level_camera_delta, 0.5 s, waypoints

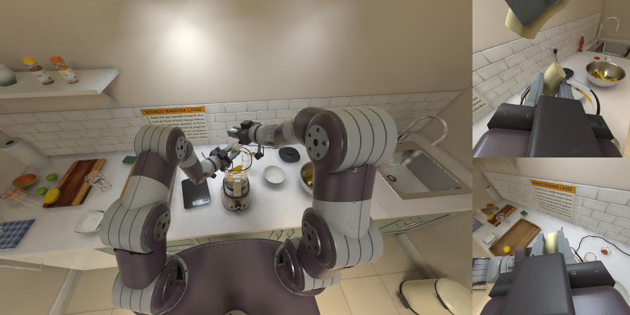R -13 433 518, -65 43 63, 70 1 72, 26. L -6 546 514, 66 17 73, 68 28 -68, 30. Base. Head -6 49. Camera 1863, 0 76 65, 100 0 0

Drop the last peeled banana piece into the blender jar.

R500500500500500500498 L500500500500500500528 B500500500
